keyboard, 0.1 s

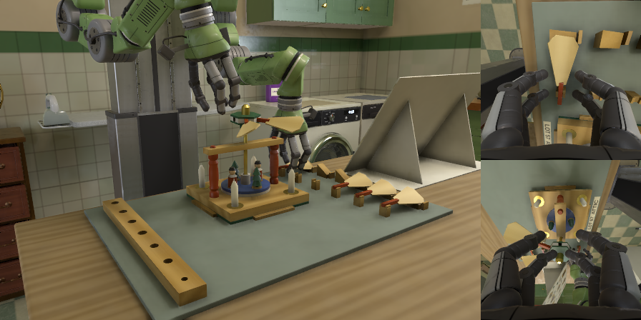R -41 83 768, 22 96 14, -54 0 84, 47, tips 18 -31 146, 18 32 147, -18 15 147, -18 -14 147. L 122 268 981, 1 99 13, 54 10 -84, 41, tips 18 29 146, 18 -28 147, -18 -28 147, -18 28 147. Base. Camera 309, 0 25 97, 100 1 0

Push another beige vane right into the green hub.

L> d3 f2 w1 k1 j3
